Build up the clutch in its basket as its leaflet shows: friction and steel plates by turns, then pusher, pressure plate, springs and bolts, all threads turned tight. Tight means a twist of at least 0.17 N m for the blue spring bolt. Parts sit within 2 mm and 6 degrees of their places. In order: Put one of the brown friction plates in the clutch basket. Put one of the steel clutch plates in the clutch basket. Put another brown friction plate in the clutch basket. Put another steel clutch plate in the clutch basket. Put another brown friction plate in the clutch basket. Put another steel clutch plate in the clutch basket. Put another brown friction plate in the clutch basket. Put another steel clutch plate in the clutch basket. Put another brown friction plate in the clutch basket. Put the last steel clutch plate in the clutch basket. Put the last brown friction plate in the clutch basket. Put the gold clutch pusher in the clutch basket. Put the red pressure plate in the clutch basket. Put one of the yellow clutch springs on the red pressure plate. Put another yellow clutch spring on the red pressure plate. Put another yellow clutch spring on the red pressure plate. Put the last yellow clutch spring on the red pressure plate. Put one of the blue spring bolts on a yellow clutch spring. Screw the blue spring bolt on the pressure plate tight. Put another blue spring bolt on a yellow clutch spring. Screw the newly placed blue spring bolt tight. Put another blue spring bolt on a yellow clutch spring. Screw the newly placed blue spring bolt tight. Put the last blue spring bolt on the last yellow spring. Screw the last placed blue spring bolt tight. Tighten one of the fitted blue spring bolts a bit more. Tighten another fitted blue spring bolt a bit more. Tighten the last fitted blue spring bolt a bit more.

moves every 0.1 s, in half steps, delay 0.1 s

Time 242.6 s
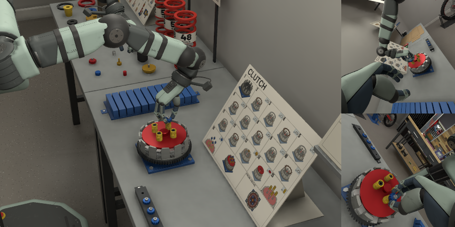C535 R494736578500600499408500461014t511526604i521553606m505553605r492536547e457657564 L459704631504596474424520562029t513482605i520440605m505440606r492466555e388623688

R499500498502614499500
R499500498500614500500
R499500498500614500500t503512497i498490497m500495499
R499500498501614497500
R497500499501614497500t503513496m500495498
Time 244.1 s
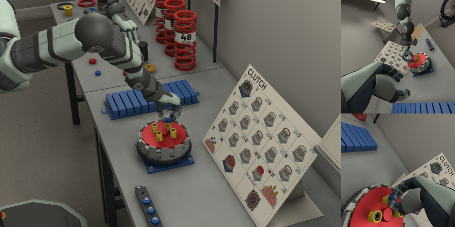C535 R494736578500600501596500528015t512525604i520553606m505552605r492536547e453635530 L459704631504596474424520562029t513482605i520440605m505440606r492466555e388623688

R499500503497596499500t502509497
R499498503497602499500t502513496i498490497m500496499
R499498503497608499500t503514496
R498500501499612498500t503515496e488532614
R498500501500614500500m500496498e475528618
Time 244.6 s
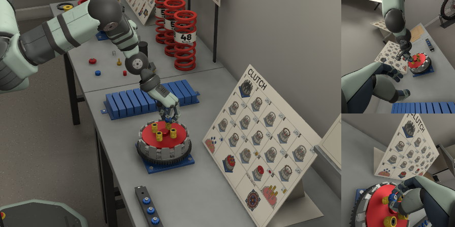C535 R494736578500600500584500445015t511524604i520552605m505552605r492536547e454638555 L459704631504596474424520562029t513482605i520440605m505440606r492466555e388623688

R498498501500614500500e474540607
R500498500499610498500t504513496i499492497e481560591
R500498500500606500500t504512497m500498499e487580575
R500500500500600500500t504511497i499493498e487594560
R501500502502592499500t504512497e490586542
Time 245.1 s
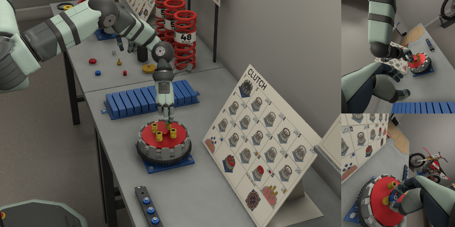C535 R494736578500600499493499400015t511524604i520551605m505551604r492536547e448651580 L458704631504596474424520562029t513482605i520440605m505440606r492466555e388623688

R502500504503590497500
R501500502502598499500t505512497m500496499e518562481
R501500502502606499500e532532453
R500500500502610499500e539508435
R499500498503602501500t504506498i498493498m500496499e534506433
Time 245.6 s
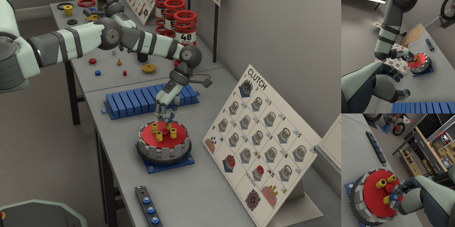C535 R494736578501600499415500447015t511526604i521553606m505554605r492536547e451667580 L458704631504596474425520562029t513482605i520440605m505440606r492466555e388623688

R499498498503560501500t501502500i499498500m500499500
R500496500502520499500t499500500i500500499m500501500
R499494503t500499500i500501500
Rm500500499
R498494501503498501500t500498500i500501500m500500499
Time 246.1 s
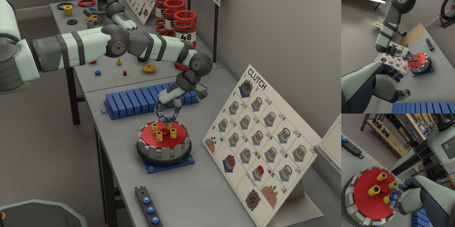C535 R494736578500600499400500494018t511525604i521555606m505556606r492536547e456666571 L459704631504596474424520562029t513482605i520440605m505440606r492466555e387623688

R498492501503488501500t500496500i500502499m500503499
R496490500502446499500t501495500i499506499m500505500r500499503
R496490500500406500500r500499504
R496492502500390500500i499503499m500502500r500499504
R496496502500386500500t501499500i500499500r500499505
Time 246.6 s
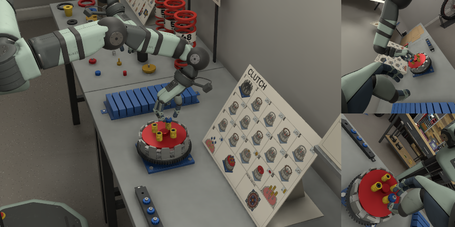C535 R494734578500600500410500456027t511520604i520560605m505560605r492535549e453661577 L459704631504596474424520562029t513482605i520440605m505440606r492466555e387623688

R495498498499386498500i500499500m501499500r500499504
R497498497499388498500r500499503
R497498497500388500500r500500502
R497500497500390500500e474438496
R498500496500388500500e499442463
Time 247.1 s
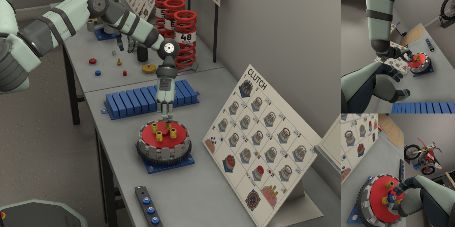C535 R494734579500600500498500400028t512519604i520560605m506560605r492534555e440642587 L459704631504596474424520562029t513482605i520440605m505440606r492466555e387623688

R500498496498386501500e514448442
R498498496497386499500
R499500498499388498500e500456450
R497500499502390499500
R499500498503394501500
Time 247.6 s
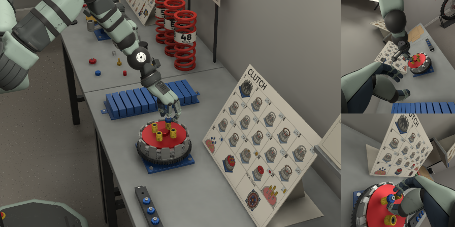C535 R493734578500600499588500452028t512519604i520560605m506560605r492534556e440627574 L459704631504596474425520562029t513482605i520440605m505440606r492466555e388623688

R500500496501400502500
R500500496500404500500
R501500497502404499500
R501500497503404501500
R501500497501400502500
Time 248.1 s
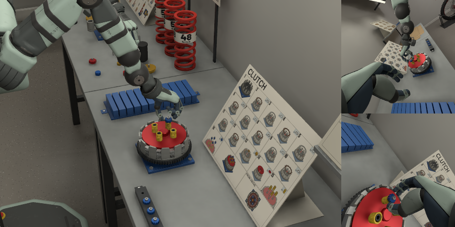C535 R493734578500600499589500545028t512519604i520560605m506560605r492534556e445623550 L459704631504596474424520562029t513482605i520440605m505440606r492466555e388623688

R501500497500392500500
R502500499501388502500
R502498499501386502500
R501500497501386502500
R499500498500388500500
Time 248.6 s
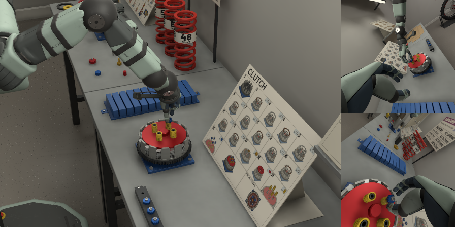C535 R494734579500600500507500600028t512519604i520560605m506560605r492534556e453634539 L459704631504596474424520562029t513482605i520440605m505440606r492466555e388623688

R497500499500386500500
R496498502501386502500
R497500499498388501500
R498500496499390498500
R497502499500390500500
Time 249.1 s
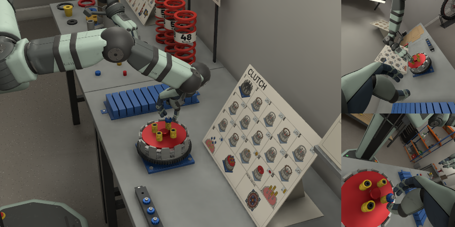C535 R494734578500600500414500552028t512519604i520560605m506560605r492534556e461658544 L459704631504596474424520562029t513482605i520440605m505440606r492466555e388623688

R496504500498388501500e494544566
R494506502498388501500t500501500i500498500m500497500e489506576
R494506502497388499500t500504500i500496500m500495500e482492580
R494504501497406499500i500496500e481492567
R496498500500450500500i500495500
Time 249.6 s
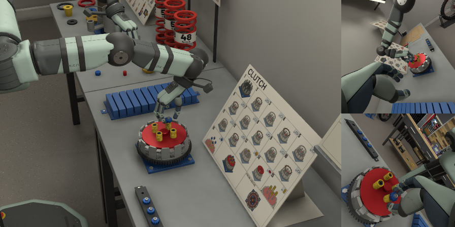C535 R494737578500600500414500449025t512520604i520558605m506557605r492534556e459666561 L459704631504596474424520562029t513482605i520440605m505440606r492466555e388623688

Rt500503501i500501500m500501500
Ri500501500
R498500496t500503501
Rt501502499i500496499m500497499
Rt501506498i499494499m499494499r500500498
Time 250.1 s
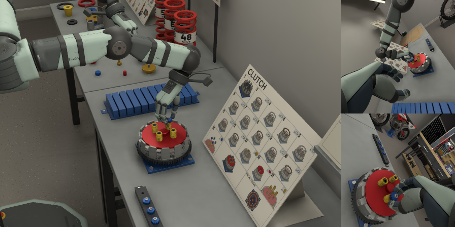C535 R494737579500600500428500431020t512525605i520558606m506557605r492534556e458665566 L459704631504596474424520562029t513482605i520440605m505440606r492466555e388623688

Rt501510496i499492498m499492497
Rr500500497
R499498498t501511496i499492498m500493497
R499498498500502500500m500493498r500500498
R497498499500508500500t501512496i499492498m500492498r500500498
R497498499499546498500r500500498
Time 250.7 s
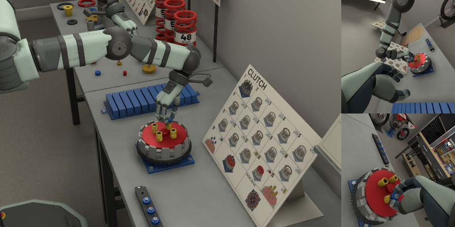C535 R494737578500600500427500432015t513527604i520555605m505555605r492534552e458666565 L459704631504596474424520562029t513482605i520440605m505440606r492466555e388623688

R498498496499588498500r500500498
R498498496502608499500r500500498
R498498496502612499500r500500498
R497498497500612500500
R497498497500612500500
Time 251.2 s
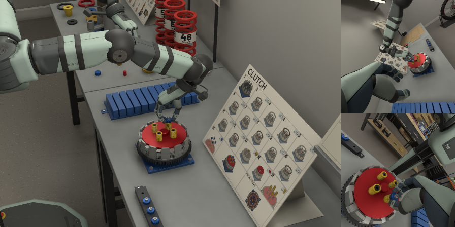C535 R494737578500600500401500514015t512527604i520555605m505554605r492534549e461659548 L459704631504596474424520562029t513482605i520440605m505440606r492466555e388623688

R497498499499612498500t503512496r500501499
R497498499499612498500
R496498500502612499500
R496498500502612499500
R496498500499612498500t502513496r500501499
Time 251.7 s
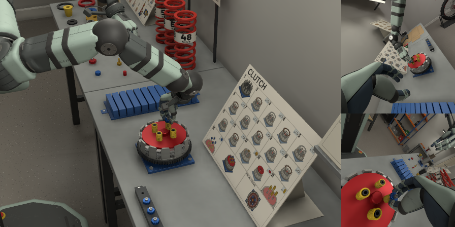C535 R494737578500600500457500590015t513527604i520554605m505553605r492535548e457644534 L459704631504596474424520562029t513482605i520440605m505440606r492466555e388623688

R496498500499612498500e474460459
R496498502499610498500
R496500502499610498500
R498498501499604498500
R498498501499598498500
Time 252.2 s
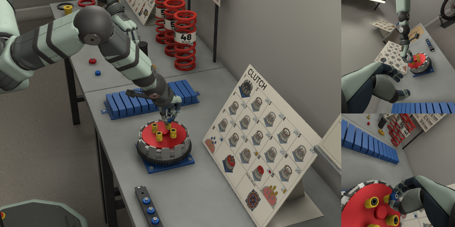C535 R494737578499600500559500580015t512527604i520554605m505553605r492536547e450633526 L459704630504596474424520562029t513482605i520440605m505440606r492466555e388623688

R498498501499594498500
R498498501499590498500
R501498502499590498500
R501496502499598498500
R501496502501606497500
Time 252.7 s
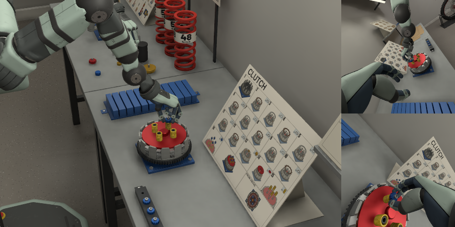C535 R493737578499600500600501504015t512526604i520554605m505553605r492536547e449629548 L459704631504596474424520562029t513482605i520440605m505440606r492466555e388623688

R502498499501612497500
R502496499499614498500
R502496499500614500500
R501498497500614500500e501566563
R500498496500610500500e494570568
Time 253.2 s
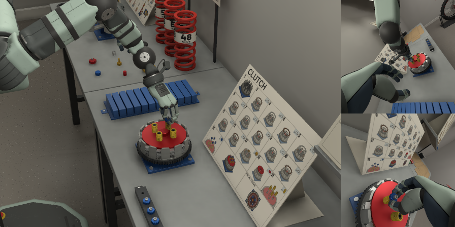C535 R493737578500600500553500415015t511526604i520553605m505553605r492536547e450640570 L459704631504596474424520562029t513482605i520440605m505440606r492466555e388623688

R500498496499604498500e490578563
R500498496501598497500e491586554
R501498497504594498500t504515495e493580538
R502498499504594498500e502574514
R502498499502600499500e517566484
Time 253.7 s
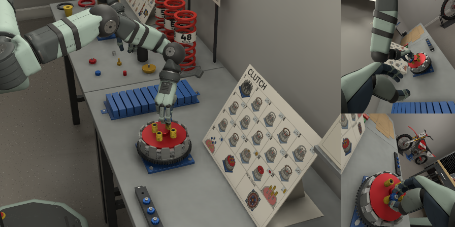C535 R494737578500600500459500409015t511526604i520553605m505553605r492536547e447659584 L459704631504596474424520562029t513482605i520440605m505440606r492466555e388623688

R501498497503608501500e533540451
R500498496503612501500e540514432
R499498494503602501500t503509498i499495499m500495498
R500494496503560501500t500503500i500498500m500499500
R498494496t499500500i500501500m500501500
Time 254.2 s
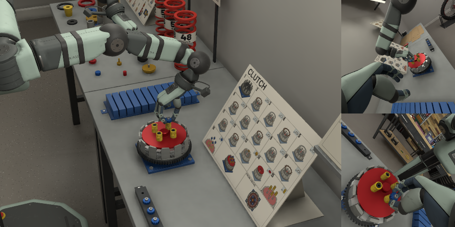C535 R494737578500600499401500484015t512527604i520554605m505553605r492536547e455668573 L459704631504596474424520562029t513482605i520440605m505440606r492466555e387624688

R498494496502502499500t500499500
R499494498m500500499
R497494497t500499500i500501500m500500499
R497494497500490500500t500497500i500503500m500503500
R497492499500448500500t500496500i500504500m500504500
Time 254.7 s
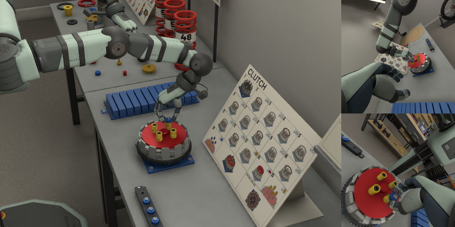C535 R494736578500600500400500492019t511525604i521557605m505556605r492536547e455668572 L459704631504596474424520562029t513482605i520440605m505440606r492466555e387623688

R497490499500406500500i500502500
R496490500500390500500r500499501
R496494500500386500500t501498500r500499504
R496498500500386500500t501498500
R497498497498388501500i499500500r500499505
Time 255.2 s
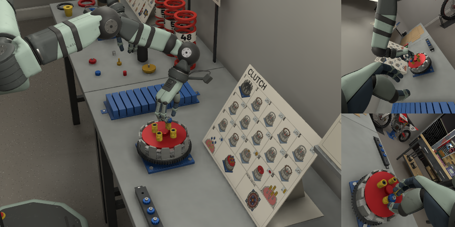C535 R494735579500600500437500422026t512521604i521559605m505560605r492535548e448656583 L459704631504596474424520562029t513482605i520440605m505440606r492466555e387623688

R496498495500388500500r500499505
R497500497500388500500e478432490
R497500497500388500500e503442457
R500498496499388498500r500500501e506446447
R501498497499386498500
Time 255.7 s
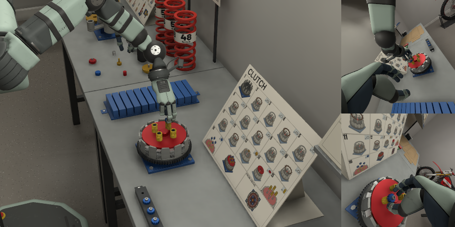C535 R493735578499600500540501408027t512520604i520559605m505560605r492534555e441636581 L458703631504596474425520562029t513482605i520440605m505440606r492466555e388623688

R499498498500386500500
R497498497500390500500
R497500499500394500500
R501502497501400502500
R502500495503404501500
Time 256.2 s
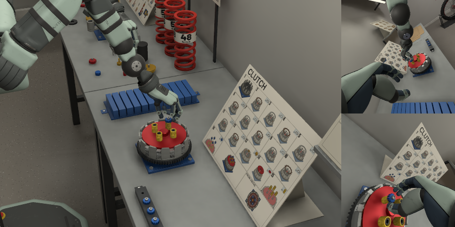C535 R493735579500600499600500491027t512520604i520559605m505560605r492534555e441624567 L458704631504596474424520562029t513482605i520440605m505440606r492466555e388623688

R502500495503404501500
R500500496500402500500
R501500497500400500500
R502500499501394502500
R501500497501388502500
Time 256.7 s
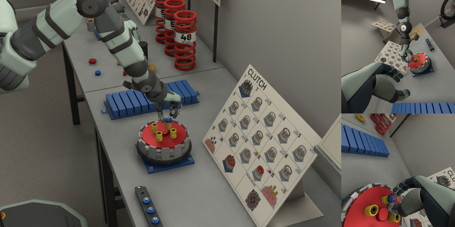C535 R493735578500600499566500575027t512520604i520559605m505560605r492534555e448626544 L459704631504596474424520562029t513482605i520440605m505440606r492466555e388623688

R501500497501386502500
R501500497501386502500
R499500498501386502500
R497500499500386500500
R497500499500388500500
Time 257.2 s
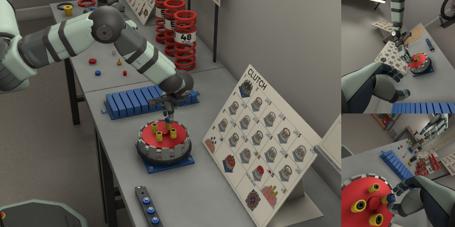C535 R494735578500600500464500593027t512520604i520559605m505560605r492534555e457642541 L459704631504596474424520562029t513482605i520440605m505440606r492466555e388623688

R498500501500388500500
R497500499498388501500e515592530
R497500497498390501500
R496502500500388500500e497544564
R494506502499388498500t500502500i500497500m500497500e488508577
